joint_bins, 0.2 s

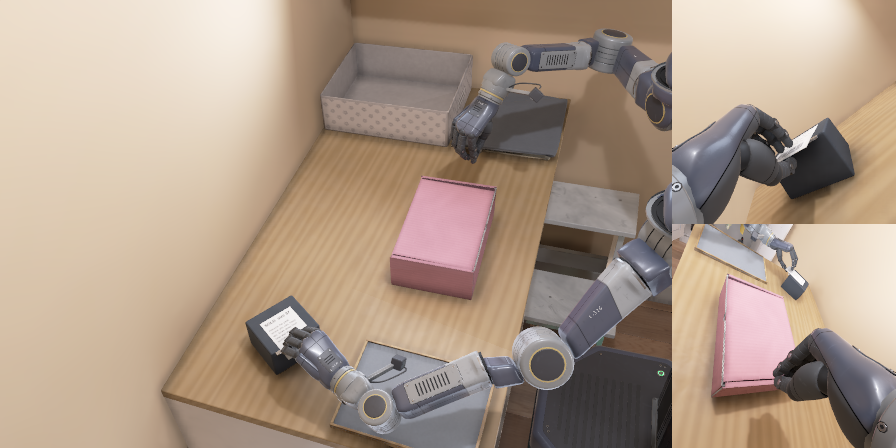R joints 57 83 -77 98 99 -64 -21, 492 -148 972, 4 7 -100, 51 86 8, 0, tips 14 41 124, 21 50 126, 4 49 125, -12 51 121, -27 53 109. L joints 41 62 -44 15 141 -60 -110, 725 410 880, 72 -37 -59, -52 28 -81, 14, tips 15 -31 124, 21 -60 125, 4 -60 126, -13 -59 122, -27 -63 109. Torso joints 516. Base. Camera 288 1150 2009, 30 -66 -69, -94 -33 -9

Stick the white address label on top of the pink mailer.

128 128 128 128 128 128 128 0 128 128 128 128 128 128 128 128 128 128 128 128 128 128 128 128 128 128 128 128 128 128 19 128 126 128 128 130 128 128 130 128 128 131 128 128 130 128 128 128 128 128
